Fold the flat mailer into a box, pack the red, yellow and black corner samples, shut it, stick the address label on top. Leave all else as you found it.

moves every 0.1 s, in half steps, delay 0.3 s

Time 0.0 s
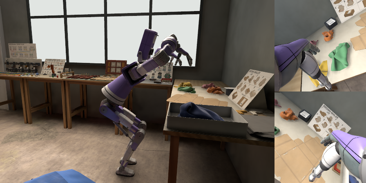C512 R594520624500600500599500489096t515488623i521606624m504606625r487607622e541508566 L600529735500600500401500512096t515512623i521394624m504394625r487393622e541526786

hold
R500498500 L500498500
R498490500e504498502 L500490500e506498498
R498480500e508492504 L498480500e508492498
R500470500e506484504 L498470500e508482496
R500462500e504474506 L498464500e508474496
R498456500e504468506 L500456500e508468494
R498448500500500498500e502462508 L500448500500500498500e510462493
R500444500e503458510 L500442500e512460491
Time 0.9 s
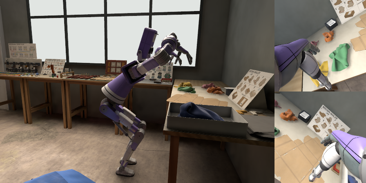C512 R594516624500600500599500489096t515488623i521606624m504606625r487607622e543505567 L600524735500600500401500512096t515512623i521394624m504394625r487393622e542522785

R500450500e500460508 L500450500e508462492
R500458500e498462506 L500458500e506464494
R500462500e498464504 L500462500e504466496
R500458500e498462504 L500456500e504462494
R500458500e498462504 L500458500e504462496
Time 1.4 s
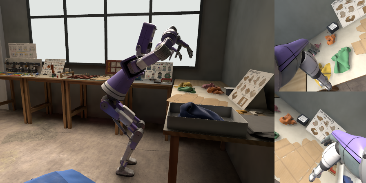C512 R593502624501600500599499489096t515488623i521606624m504606625r487607622e543495569 L600511735501600500401501512096t515512623i521394624m504394625r487393622e544513783

R500460500e498462504 L500460500e502464496
R500456500e498460504 L500458500e504464496
R500452500e498456504 L500452500e504460494
R500448500e496452504 L500448500e502456494
R500450500e494452504 L498450500e500454496
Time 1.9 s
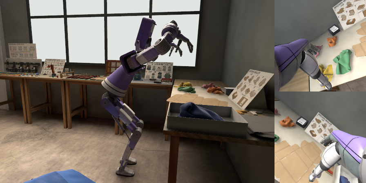C512 R593492624501600500599499489096t515488623i521606624m504606625r487607622e542485570 L600500735501600500401501512096t515512623i521394624m504394625r487393622e545504782

R498456500e494458504 L498456500e500458496
R498462500e496464502 L500462500e500464496
R500458500e494460502 L500458500e500462496
R500460500500500498500e492458502 L500460500500500498500e496462498
R498462500e494462502 L498462500e496464498
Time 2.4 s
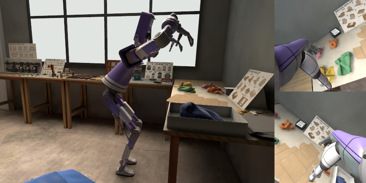C512 R593480624501600500599499489096t515488623i521606624m504606625r487607622e541474571 L600488735501600500401501512096t515512623i521394624m504394625r487393622e546493781

R498458500e492458502 L498458500e496460498
R500454502e490452505 L500454500e496454496
R500458500e490456505 L500458500e496458496
R498460500e490458503 L498460500e494460496
R498458500e486456503 L498460500e492458496
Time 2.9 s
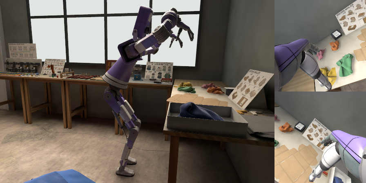C512 R593469624502600500599498489096t515488623i521606624m504606625r487607622e539463571 L599477735502600500401502512096t515512623i521394624m504394625r487393622e545482780

R500458500e484454505 L500456500e492456494
R500462500e486458505 L500462500e492460494
R500462500e484458505 L500462500e490462495
R502466500e482460507 L502466500e490462493
R504474500e480462507 L502472500e486466493
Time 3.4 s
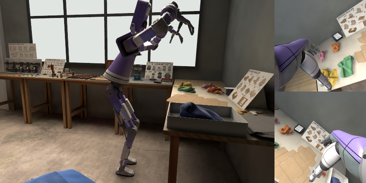C512 R593458624501600500599499489096t515488623i521606624m504606625r487607622e536452573 L599467735501600500401501512096t515512623i521394624m504394625r487393622e543472779

R504486500500500502500e480472505 L504486500500500502500e486474493
R506496498 L506496500e494488492
R506506500500500502500 L506506500e504502494
R504506500 L504504500500500502500
hold
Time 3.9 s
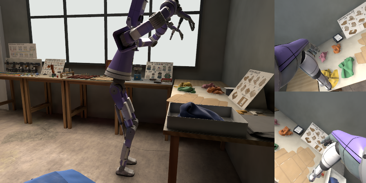C512 R593451624501600500599499489096t515488623i521606624m504606625r487607622e531443574 L600460735501600500401501512096t515512623i521394624m504394625r487393622e540464777

hold
hold
B501499499
B504493493
B510484484
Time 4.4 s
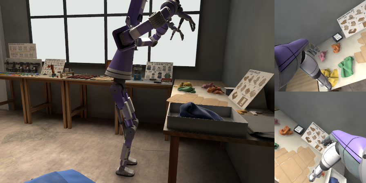C512 R594452624500600500599500489096t515488623i521606624m504606625r487607622e532444574 L600461735499600500401499512096t515512623i521394624m504394625r487393622e541465776

B515476475
B518471471
B517471471
B515475475
L494498506 B510483482
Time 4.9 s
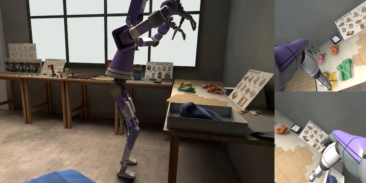C512 R595452611500600500599500484096t515488623i521606624m504606625r487607622e530444562 L607461722500600500401500517096t515512623i521394624m504394625r487393622e551465763

hold
hold
hold
hold
hold
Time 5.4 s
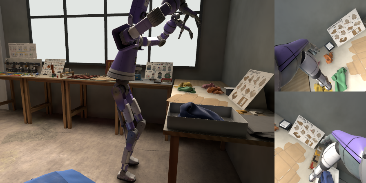C512 R595453592500600500597500477096t515488623i521606624m504606625r487607622e528444551 L614461702499600501403499523096t515512623i521394624m504394625r487393622e560465751

hold
hold
hold
R500500502 L500500502
Lr500502500
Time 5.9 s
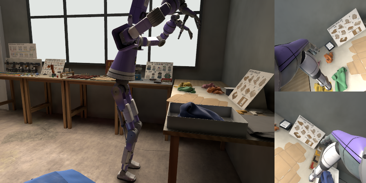C512 R595452593500600500597500478096t515488623i521606624m504606625r487607622e528444552 L614461703499600500403499523096t515512623i521394624m504394625r487393622e559465752

Li501500500m501500500r500520501
Li502500500r501551487
Li502500500m502500500r502561457
Lr502540448
hold
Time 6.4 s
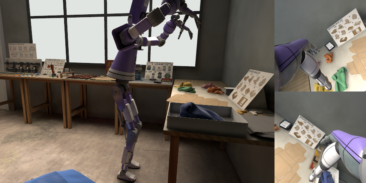C512 R595453594500600500597500478096t515488623i521606624m504606625r487607622e528444552 L614461703499600500403499523096t515512623i522395624m505394625r488408623e559465752

Lr501501488
Lr500500495
hold
Rr500499500
Ri501500500m501500500r500480501
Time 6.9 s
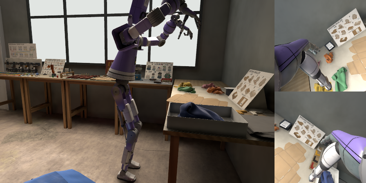C512 R595452594500600500597500478096t515488623i521606624m504606625r487607622e528444552 L614461703499600500403499523096t515512623i523394624m506394625r490460569e559465752

Ri502500500m502500500r501448487
Ri502500500r502438457
Rr502461448
Rr502488463
Rr501499488
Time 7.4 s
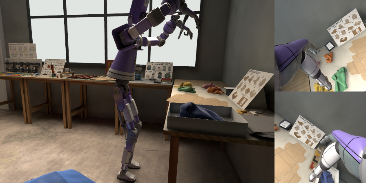C512 R595452594500600500597500478096t515488623i523605624m505606625r488565615e528444552 L614461703499600500403499523096t515512623i523394624m506394625r490460567e559465752

Rr500500495
Rt513505501i499509496m498492500r500497493
Rt518516501i500511495m498481501r500499492
Rt514528503i501509496m498481501r500499493
Rt504542501i502509495m498487502
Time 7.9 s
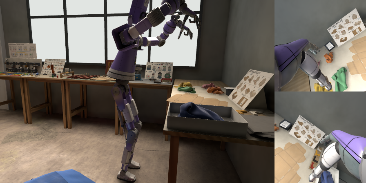C512 R595452594500600500597500478096t516488623i523606624m506606625r490540567e528444552 L614461703499600500403499523096t515512623i523394624m506394625r490460567e559465752

Rt500544494i502508495m500482497r500499498
Rt500545486i501507495m501482496
Rt501540478i501507495m502482495
Rt500531477i500507496m501484494
Rt500518482i500507495m501484492
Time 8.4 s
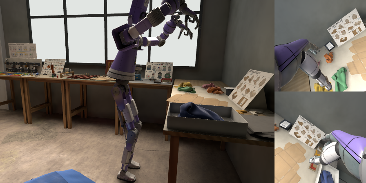C512 R595452594500600500597500478043t531540623i525619618m503577625r490538559e528444552 L614461703500600500403499523096t515512623i523394624m506394625r490460567e559465752

Ri500507495m500485491
Ri501507494m500486490
Rt500501499i501507493m500487489
Ri501506494m500488488
Rm500490488 Lt501494502i498504501m498508500r500502493
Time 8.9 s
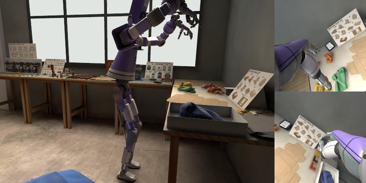C512 R595452594500600500597500478000t532578596i525630611m505550613r490537559e528444552 L614461703500600500403500523096t515512623i523394624m506394625r490460567e559465752

Ri501506494m500491487 Lt502492501i498503500m498519501
Ri501506494m500492487 Li498503500m498519500r500502494
Ri501506494m501494487 Li499504500m498513502
Ri500506494m501497490 Lt500499500i500505501m500518497
Ri500506494m500500493 Lm501518496
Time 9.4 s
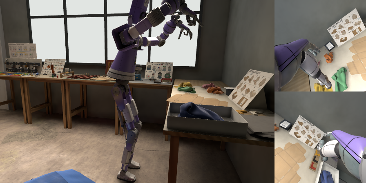C512 R595452594500600500597500478000t532578595i526634607m505532593r490537559e528444552 L614461703500600500403500523088t517505625i521398625m504407626r490462560e559465752

Ri500506493m500502494 Lm501517495
Ri501505493m500502495 Lm501516493
Rm500502495 Lm501516492
Ri501504495m500503495 Lm500515491
Rm500503496 Lm500514490
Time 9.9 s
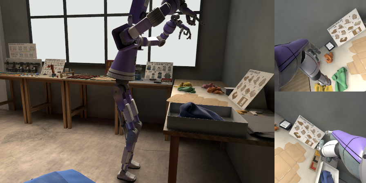C512 R595452594500600500597500478000t532578595i526642599m506529578r490537559e528444552 L614461703500600500403500523070t517504624i521403626m504434622r490463559e559465752

Rm500503496 Lm500513489
Ri500501499m500503496 Lm500511489
Rm500503496 Lm500510488
R500502504502500500500m500503496 Lm500509488
R503508512508500502500m500504496 Lm501508487
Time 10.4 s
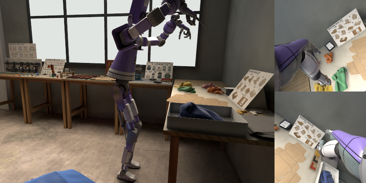C512 R595452594500600500597500478000t532578595i527645595m506534571r490537559e528444552 L614461703500600500403500523058t517503625i521403626m505458605r490463559e559465752

R506518526518498503500m500504497 Lm501506487
R508526542528498506500e506518498 Lm500503490
R509532556541498510500e508522498 Lm500500492
R508536570551500513500e510530497 Lm500499494
R505536580561502518500e514540497 Lm500498495
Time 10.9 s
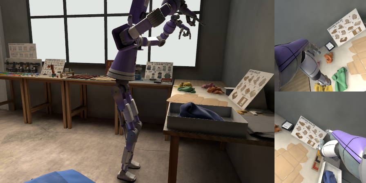C512 R596455598499600508598503478000t532578595i527645595m506540564r490537559e529446552 L614461703500600500403500523051t517504624i521403626m506471585r490463559e559465752

R499530592572506524500e514546497 Lm500498495
R498526600584512533500e514556497 Lm500497496
R496510600593516543500e512560497 Lm500497496
R499496592601522554500e510566497 Lm500497496
R505480580608526568500e508574498 Lm500497496
